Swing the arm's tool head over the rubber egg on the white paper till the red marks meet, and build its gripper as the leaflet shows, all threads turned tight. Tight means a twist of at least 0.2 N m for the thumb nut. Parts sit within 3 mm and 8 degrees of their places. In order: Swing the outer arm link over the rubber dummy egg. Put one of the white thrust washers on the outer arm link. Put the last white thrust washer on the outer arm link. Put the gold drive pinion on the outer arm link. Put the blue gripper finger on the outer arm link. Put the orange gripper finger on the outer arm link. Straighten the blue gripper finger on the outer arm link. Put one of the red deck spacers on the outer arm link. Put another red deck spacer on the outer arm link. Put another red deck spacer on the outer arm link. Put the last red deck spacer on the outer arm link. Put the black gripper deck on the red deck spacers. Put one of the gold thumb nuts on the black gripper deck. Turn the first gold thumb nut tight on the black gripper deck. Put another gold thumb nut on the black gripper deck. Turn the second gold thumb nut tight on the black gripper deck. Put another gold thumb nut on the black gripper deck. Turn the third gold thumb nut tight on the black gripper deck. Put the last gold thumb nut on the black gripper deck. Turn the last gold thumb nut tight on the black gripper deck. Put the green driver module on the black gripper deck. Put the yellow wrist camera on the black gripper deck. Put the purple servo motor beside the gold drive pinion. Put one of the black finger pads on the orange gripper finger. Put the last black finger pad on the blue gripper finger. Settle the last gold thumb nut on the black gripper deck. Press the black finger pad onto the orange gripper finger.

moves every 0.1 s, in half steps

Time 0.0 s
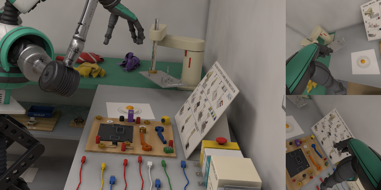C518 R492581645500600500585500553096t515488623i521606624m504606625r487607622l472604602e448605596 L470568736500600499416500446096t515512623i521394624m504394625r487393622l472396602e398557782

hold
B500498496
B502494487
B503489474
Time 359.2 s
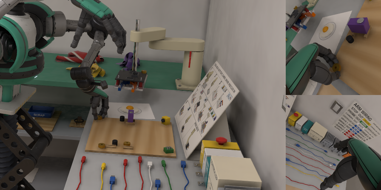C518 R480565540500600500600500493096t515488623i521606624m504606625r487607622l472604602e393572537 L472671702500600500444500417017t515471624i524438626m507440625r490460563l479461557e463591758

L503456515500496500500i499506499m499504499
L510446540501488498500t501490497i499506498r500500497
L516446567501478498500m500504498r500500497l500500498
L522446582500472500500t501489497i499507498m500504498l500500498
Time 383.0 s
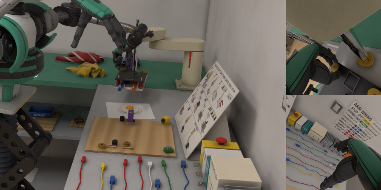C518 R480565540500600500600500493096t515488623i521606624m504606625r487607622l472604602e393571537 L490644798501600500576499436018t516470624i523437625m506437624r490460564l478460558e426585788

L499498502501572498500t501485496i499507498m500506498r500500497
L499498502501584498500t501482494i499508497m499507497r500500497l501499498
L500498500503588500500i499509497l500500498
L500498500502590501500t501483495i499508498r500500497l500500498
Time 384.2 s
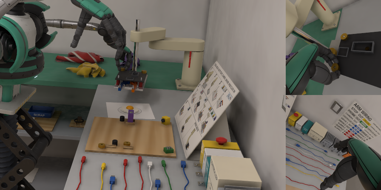C518 R480565540500600500600500493096t515488623i521606624m504606625r487607622l472604602e393572537 L490645798500600501416501446017t516470624i524437625m506438625r490458557l478458551e383597790

L502498501498542499500t500498500i500501500m500501500
L502498501498518499500t500501500i500499500m499500500l500501500
L502496501t500501500i500499500m500499500
L500494500500492500500t500501500i500498500m500498500
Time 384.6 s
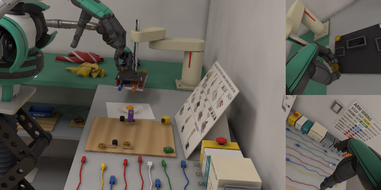C518 R480565540500600500600500493096t515488623i521606624m504606625r487607622l472604602e393572537 L490644798501600500407501463020t516472625i524436625m505437625r490458556l478459551e381597789

L500496500500466500500t500501500i500497500m500497500
L500500500500436500500t500505499i500494500m500494500r500500502l501500501e523496507
L501500498499414502500t500506499m500494500l501502503
L501500498497400500500t500504500r500501506l501501505
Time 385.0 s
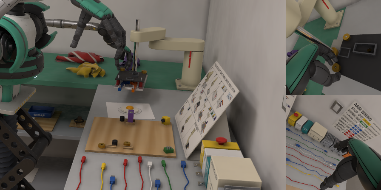C518 R480565540500600500600500493096t515488623i521606624m504606625r487607622l472604602e393572537 L490644798501600500429500430030t515476624i524431625m505432625r490458558l478459552e386596791

L501500498500392500500m501498500r500501504
L502500501502390501500l500500502
L502500501502392501500t500499500r500500502l500500502
L500500500500392500500r500500502
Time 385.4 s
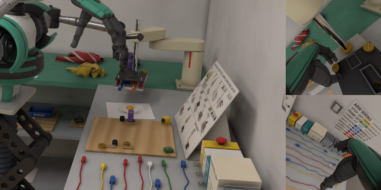C518 R480565540500600500600500493096t515488623i521606624m504606625r487607622l472604602e393572537 L490644798502600500499500400033t515478624i524430625m506430625r490459562l478460556e405590793

L500498500499392502500r500500502
L500498500499394502500t500497500i500502500m500502500r500501503l501501503e592474482
L500500500500404503500t500495500i500505500m500504500
L500498500500420503500
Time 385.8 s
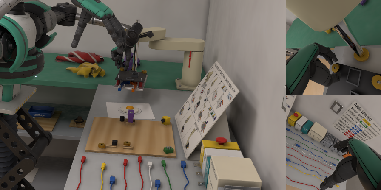C518 R480564540500600500600500493096t515488623i521606624m504606625r487607622l472604602e393571537 L490644798502600500567499426028t515475624i524432625m506432625r490460566l479461559e423585789

L498502499499452502500t500496500i500505500m500504500
L500502500t500496500i500504500m500504500
L499502502t499500500i499500500m500499500
L499500502500506500500t500492498i499504499m500503499r500500499l500499499
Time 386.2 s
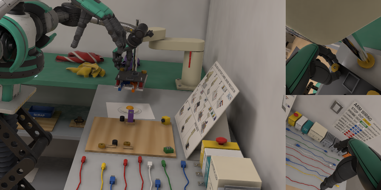C518 R480565540500600500600500493096t515488623i521606624m504606625r487607622l472604602e393571537 L490644798501600500581499442020t515471624i524437625m506435625r490460566l479461560e427585788

L500500500500526500500t501482494i499508497m499508497r500500497l501500497
L500500500500552500500t502475491i499512496m499512496
L497500500500574500500r500500497l501500497
L497498500502584501500t501479492r500500497l501500497
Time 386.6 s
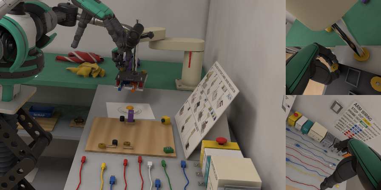C518 R481565540500600500600500493096t515488623i521606624m504606625r487607622l472604602e393571537 L490644798501600500558499418015t516468624i524439624m506437624r490460563l479461557e421586790

L497498500503590500500t500480493m500509497
L497498500501590498500t499481494i498508498m500508497r500500497l500500498e416524512
L497498500500590500500t499483494i499507498m500507497r500500497l500500498
L498498499500590500500t499485495i499506498m500506497l500500498e412534501
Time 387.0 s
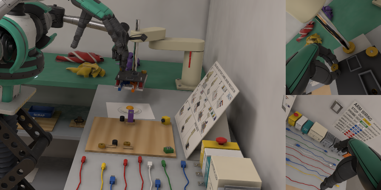C518 R480565540500600500600500493096t515488623i521606624m504606625r487607622l472604602e393572537 L490644798501600500496500400015t517468624i523439625m506437625r490460560l479461554e405590793

L497498500501592498500t498487496i499505498m500505498r500499498l500499498
L499498502501592498500t498489497r500499498e416530491
L499498502501590498500l500499499
L500498500500588500500t498489497i499505499m500505498r500499499l500499499e435522487
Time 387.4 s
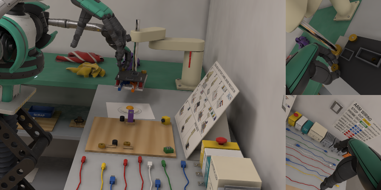C518 R480564540500600500600500493096t515488623i521606624m504606625r487607622l472604602e393571537 L490644798500600500436500423016t516469624i523439625m506437625r490460557l479460552e388595791

L499498502501580498500
L500498503500568497500t498492498i500504499m500504499
L500498503500542497500t500497499i500501499m500501499
L502498501498518499500t500500499i500499500m500499500r500501500
